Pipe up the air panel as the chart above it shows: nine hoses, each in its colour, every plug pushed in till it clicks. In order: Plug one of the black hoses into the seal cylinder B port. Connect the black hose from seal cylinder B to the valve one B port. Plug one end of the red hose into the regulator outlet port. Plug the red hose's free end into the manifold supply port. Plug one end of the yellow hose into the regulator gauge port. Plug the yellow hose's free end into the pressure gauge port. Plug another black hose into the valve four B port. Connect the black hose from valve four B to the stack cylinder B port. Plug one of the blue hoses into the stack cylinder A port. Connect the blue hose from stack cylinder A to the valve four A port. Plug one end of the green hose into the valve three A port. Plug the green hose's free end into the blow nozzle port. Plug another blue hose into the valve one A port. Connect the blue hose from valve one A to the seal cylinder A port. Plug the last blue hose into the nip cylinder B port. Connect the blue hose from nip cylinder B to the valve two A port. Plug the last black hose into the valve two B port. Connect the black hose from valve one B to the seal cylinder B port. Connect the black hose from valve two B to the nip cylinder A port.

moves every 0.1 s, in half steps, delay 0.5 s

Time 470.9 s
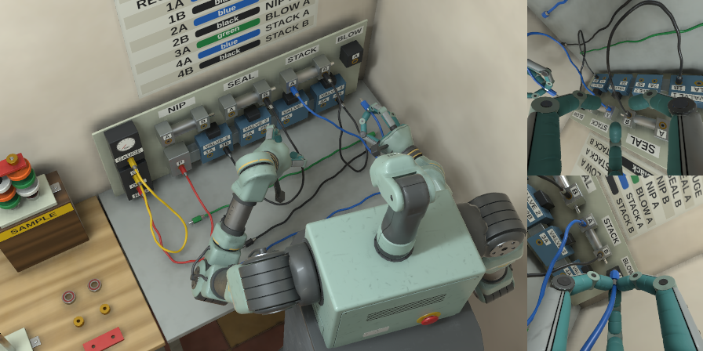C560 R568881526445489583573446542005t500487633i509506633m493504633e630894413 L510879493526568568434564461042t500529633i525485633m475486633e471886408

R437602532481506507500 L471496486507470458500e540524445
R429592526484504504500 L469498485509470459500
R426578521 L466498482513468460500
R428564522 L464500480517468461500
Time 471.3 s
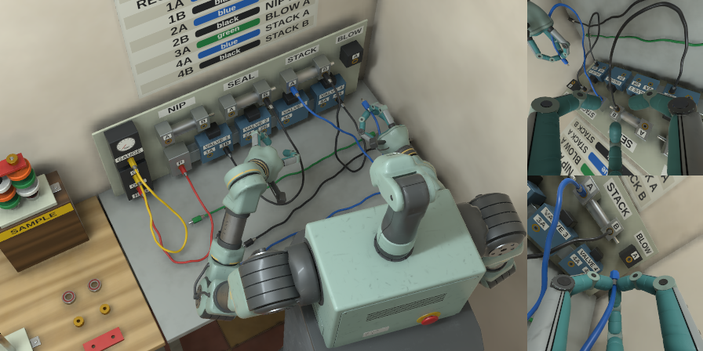C560 R569894535451494587581458542005t500487633i509506633m493504633e631893422 L506878492529561574455576454042t500529633i525485633m475486633e473890400

R438546522498498499500 L463500475519468462500
R451532526 L461502475520470464500
R466516524 L465500476520472466500
R480508521500498500500 L468500479518474472500
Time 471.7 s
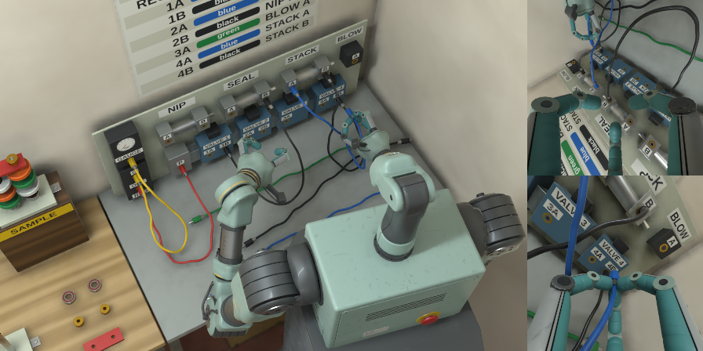C560 R558913542455503589584469543005t500487633i509506633m493504633e625891433 L500877490529551581486586451042t500529633i525485633m475486633e478893391

L476500483515480477500e554506461
R496498505 L483500487511484484500e542504476
Le526502489
hold
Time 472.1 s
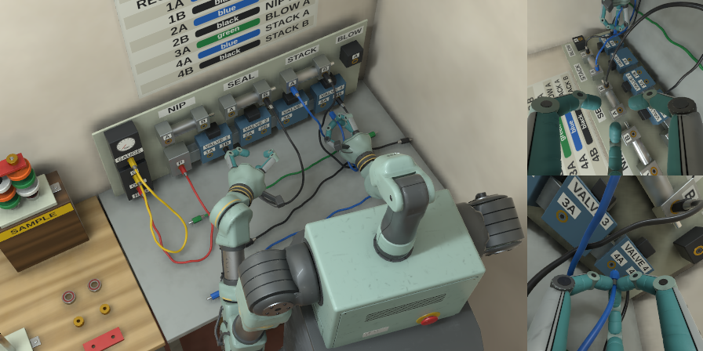C560 R549921546455504589584469544005t500488633i509506633m493504633e616889443 L494877487523537590513591460042t500529633i525485633m475486633e487897379

L499498498
hold
hold
R499498502501500498500
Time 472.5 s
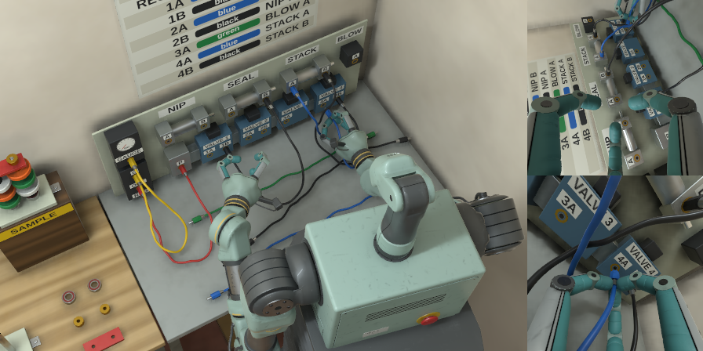C560 R547922548454504589584470545005t500488633i509506633m493504633e613887447 L490877484517527595528591469042t500529633i525485633m475486633e495898371

R498498506
R495498509
R493498511501500498500
R493498511
R495498509
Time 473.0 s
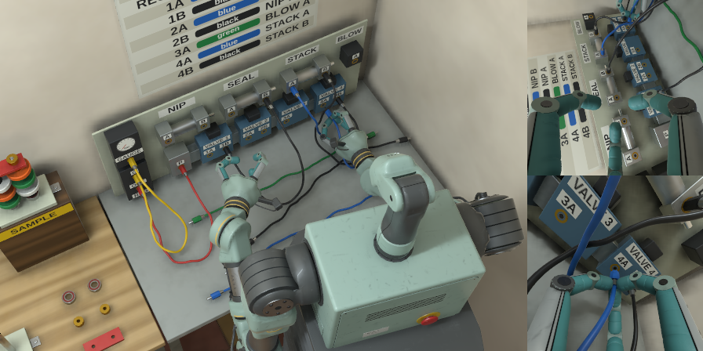C560 R547922549454504589584470545005t500488633i509506633m493504633e613887447 L489877484516526595529591470042t500529633i525485633m475486633e496898370

R496496507
hold
R498496501
hold
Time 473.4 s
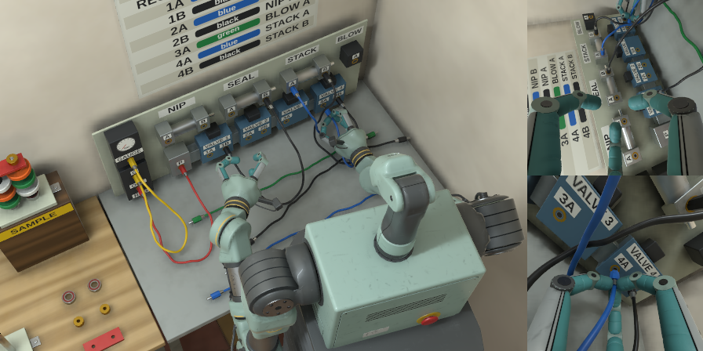C560 R546922550454505589584469545005t500488633i509506633m493504633e612886448 L489877484516526595529591470042t500529633i525485633m475486633e496898370

hold
hold
R496496505
R493494511
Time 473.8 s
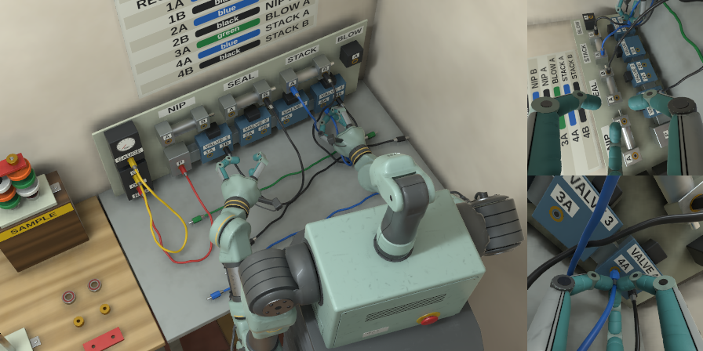C560 R545922551454505589583469545005t500488633i509506633m493504633e610885450 L489877484516526595529591470042t500529633i525485633m475486633e496898370

R491492516
R488490522
R485490525
R484488527
R483488531
R480486534
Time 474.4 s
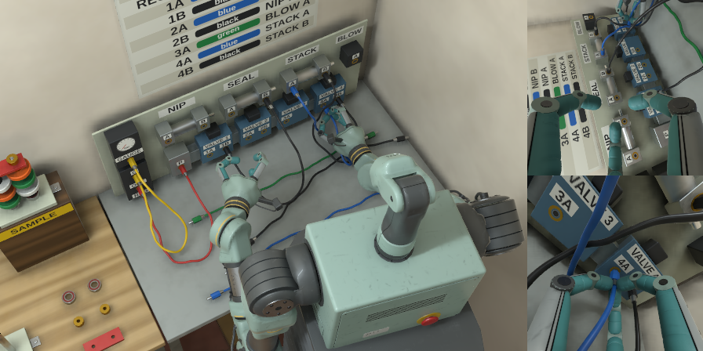C560 R545922552454505589583469545005t500488633i509506633m493504633e610885451 L490877484516526595529591470042t500529633i525485633m475486633e496898370

hold
hold
hold
hold
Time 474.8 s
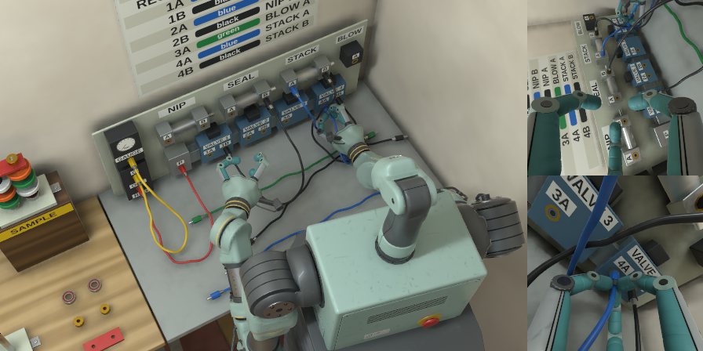C560 R544922553454506588583468546005t500487633i509506633m492504633e608884453 L490877484516526595529591470042t500529633i525485633m475486633e496898370

R493488509
R499494496
R500494494
R500496494i479487480
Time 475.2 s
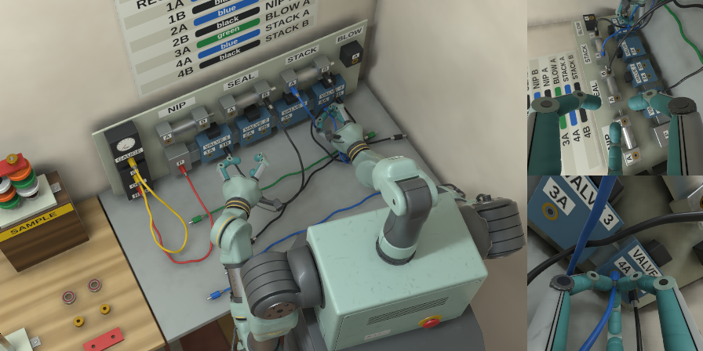C560 R544922554454506588583468546006t500487632i509506632m492504633e606883454 L490877484516526595529591470042t500529633i525485633m475486633e496898370

Rt500510491i487491487m514493486
Rt500496498i503501496m497502496
Rt500485500i515507499m485509499
Rt500482502i517509501m482511501
Rt500483502m484510502
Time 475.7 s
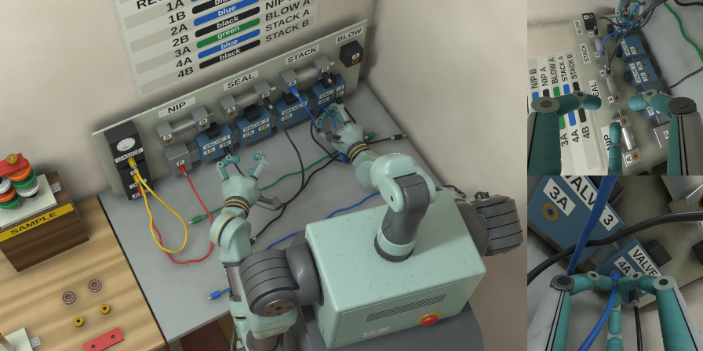C560 R544923554454505588583469546006t500488633i509506633m492504633e608884453 L489878485516526595529591470042t500529633i525485633m475486633e496898370

R501496496t500489500i507504501m493505501
Ri502501500m498501500
hold
Rt500500499
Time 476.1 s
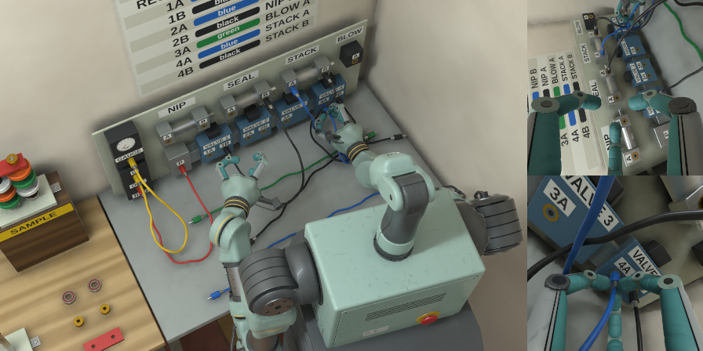C560 R544922554454505588583469545020t500480632i515509630m486508631e608884453 L489877484516526595529591470042t500529633i525485633m475486633e496898370

Rt500501500
Rt500502500
Rt500503500
Rt500503500
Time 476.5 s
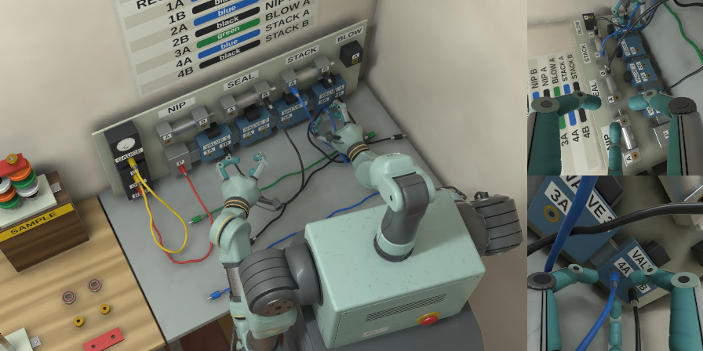C560 R544922554454505588583469545045t500466633i525514632m475515632e608884453 L489877484516526595529591470042t500529633i525485633m475486633e496898370

Rt500503500
Rt500503500
Rt500502501
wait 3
R501498496
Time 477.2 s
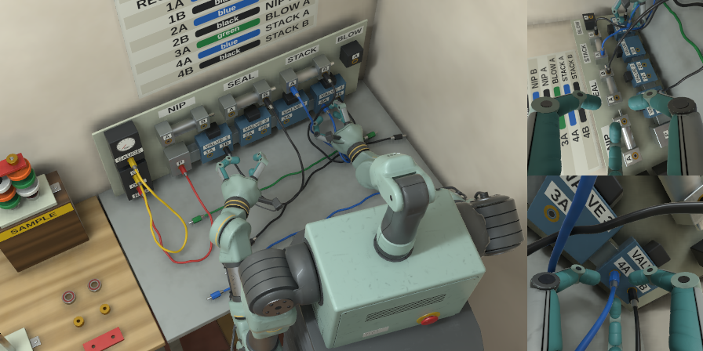C560 R544922554454505589583469545043t500470632i525514632m475515632e608884452 L489877484516526595529591470042t500529633i525485633m475486633e496898370

R504498493
R506496487
R513494475498500499500
R520490464494500498500
R529480454489496495500t500499500
R538464452485488494500
R545444456487478496500
